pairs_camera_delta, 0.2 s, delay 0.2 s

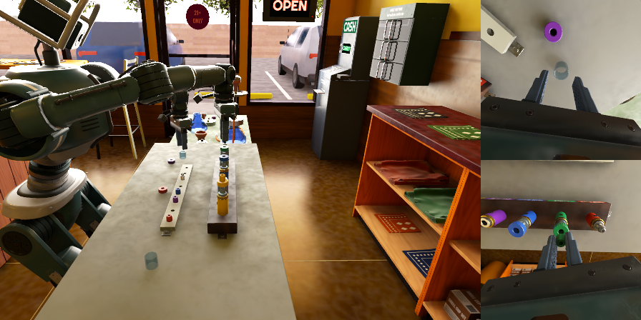R -55 -80 1021, -1 92 40, -28 -38 88, 15. L -247 -64 1262, -1 92 40, -55 -34 76, 43. Base. Camera 506, 2 -92 -40

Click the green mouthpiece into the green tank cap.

R: position x=+0 y=+8 z=+4 rotation rx=+0.0 ry=+0.1 rz=+0.1 grip=-15 | L: position x=+0 y=+0 z=+0 rotation rx=+0.0 ry=+0.1 rz=+0.1 | base forward=+0 left=+0 turn_left=+0.0
